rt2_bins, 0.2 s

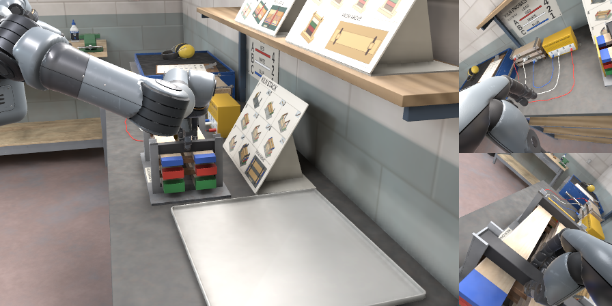R 559 -157 149, -1 2 -100, 50 87 1, 14, tips 17 33 123, 25 63 124, 6 63 125, -14 61 121. L 482 397 337, 0 0 -100, -100 0 0, 96, tips 17 13 122, 29 -106 123, 6 -107 125, -18 -107 121. Camera -332 -1139 625, 69 63 -36, 67 -74 0

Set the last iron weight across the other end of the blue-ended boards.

0 128 128 127 128 128 128 255 126 114 136 129 137 132 128 133 130 127 130 128 128 128 128 128 128 128 0 128 128 128 128 128 128 128 128 128 128 128 128
